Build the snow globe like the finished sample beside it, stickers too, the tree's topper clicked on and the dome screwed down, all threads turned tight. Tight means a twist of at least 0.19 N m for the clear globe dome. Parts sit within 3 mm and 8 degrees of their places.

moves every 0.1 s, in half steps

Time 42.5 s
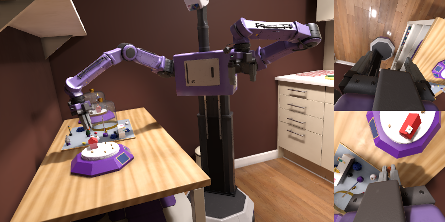C514 R391587531520597489452500412012e442499582 L575545507500600500406500465094e656504529

R553458376
R555466384
R549484404
R539500427
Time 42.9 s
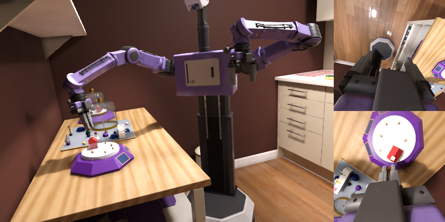C514 R399582514520597489452500412012e447504575 L576545507500600500406500465094e656504529

R524512454
R514520475
R507518489
hold
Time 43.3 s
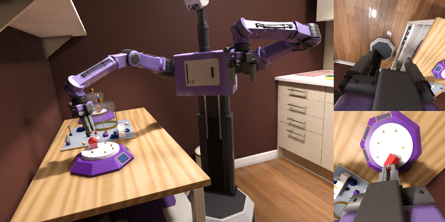C514 R401585509520597489452500412012e447508572 L575545507500600500406500465094e656504529

hold
R500502500
hold
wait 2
R500502502
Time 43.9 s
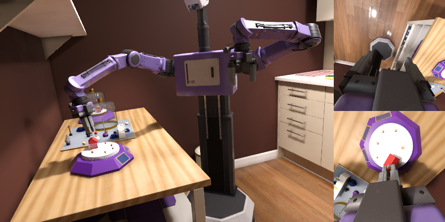C514 R401585509520597489452500412012e447509572 L575545507500600500406500465094e656504529

R500504502
R500508502
R500510502
R500512500
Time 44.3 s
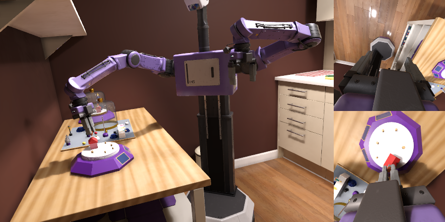C514 R401586509520597489452500412012e447509572 L575545507500600500406500465094e656504529

R500512500
R500510500
R500510500
R500508500
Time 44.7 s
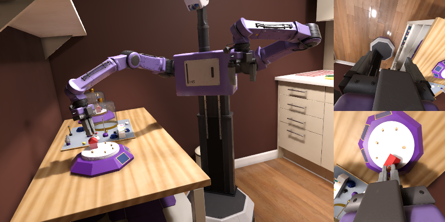C514 R401588509520597489452500412012e447510572 L575545507500600500406500465094e656504529

hold
hold
hold
R500502500500500500510
hold
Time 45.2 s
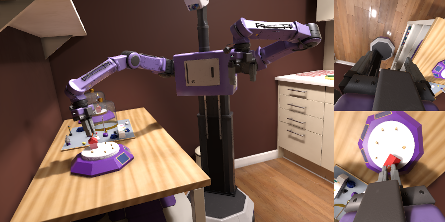C514 R401589509520597489452500412022e447510572 L576545508500600500406500465094e656504529

hold
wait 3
R502496500
R500494500
R500484502500502502500
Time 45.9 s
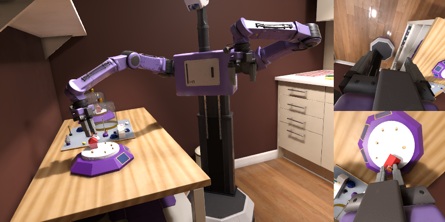C514 R401588509520597489452500412022e447510572 L575545507500600500406500465094e656504529

R497472508502506502500
R494462520504516504500
R489458535505526507531e525442508
R483468557509542511500
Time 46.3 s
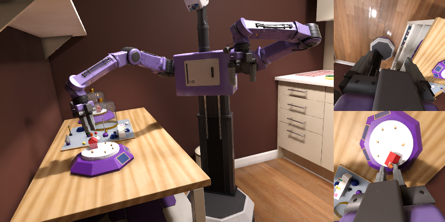C514 R401584511517598489446500416039e449504573 L575545507500600500406500465094e656504529

R477484578513554515500
R471506594517566516500
R469520604519572516500
R468532610521576514500
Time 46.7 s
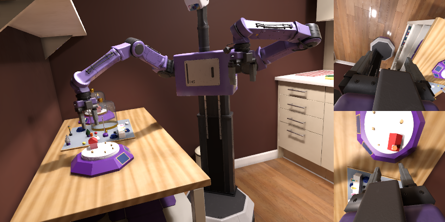C514 R397583525506600493421500439053e455494574 L576545508500600500406500465094e656504529

R468536612523578514500
R470538612525578510500
R472540612527578509500e510520481
R476540610528576505500e500530482
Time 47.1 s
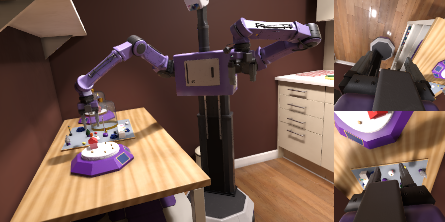C514 R392589543499600505402500478053e458493573 L576545507500600500406500465094e656504529

R476540606526574502500e489536485
R479540595522566500500
R483540581520556498500
R489538559514540497500
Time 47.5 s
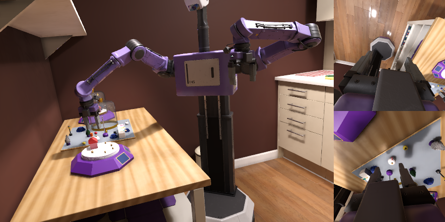C514 R388596559503598518401500517053e455499571 L575545507500600500406500465094e656504529

R492532539510526499500
R498522520
R499512508502506500500
hold
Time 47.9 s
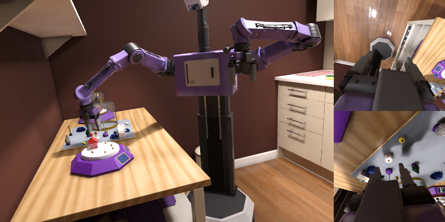C514 R387600564506597522404500528053e453502571 L575545507500600500406500465094e656504529

hold
R500502500
hold
hold
hold
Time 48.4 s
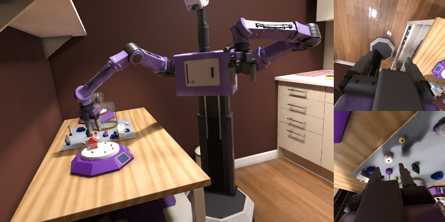C514 R387600564506597522404500528053e453503571 L575545507500600500406500465094e656504529

R500502500
R500506500500502500500
R500518500
R500532500500504500500
R500548500500504500500
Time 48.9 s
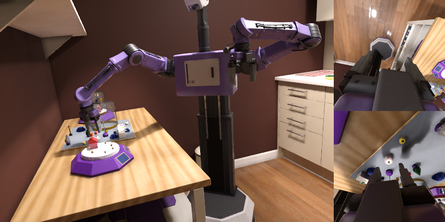C514 R387602564507597522404500529053e452504571 L576545508500600500406500465094e656504529

R500560500
R500558502
R500548502
R500532500
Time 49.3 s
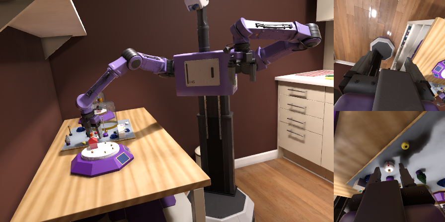C514 R387612564507597522405500530053e450510570 L575545507500600500406500465094e656504529

hold
R502508500
hold
hold
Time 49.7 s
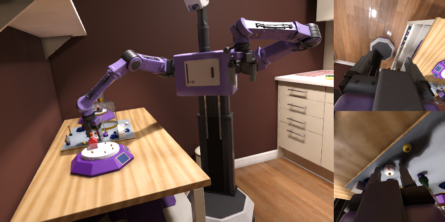C514 R387614564507597522405500530053e449511570 L575545507500600500406500465094e656504529

R500500500500500500460
R500500500500500500460
R500498500500500500460
R500500500500500500490
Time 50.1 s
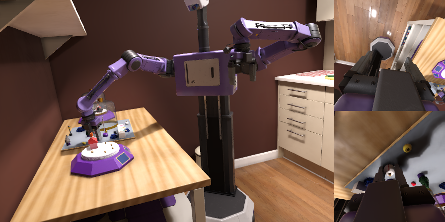C514 R387614564507597522405500530031e449511570 L575545507500600500406500465094e656504529

R500500500500500500490
R500500500500500500490
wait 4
R500496500
R500492500e507500495
R502482498500498500500
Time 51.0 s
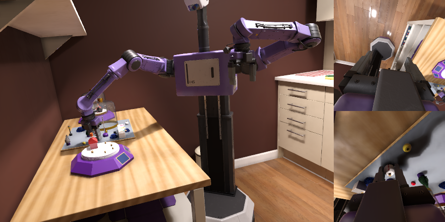C514 R387613564507597522405500531031e449511570 L575545507500600500406500465094e656504529

R507474495500492500500
R517462486500478500500
R528456474500464500500
R542456462500446500500
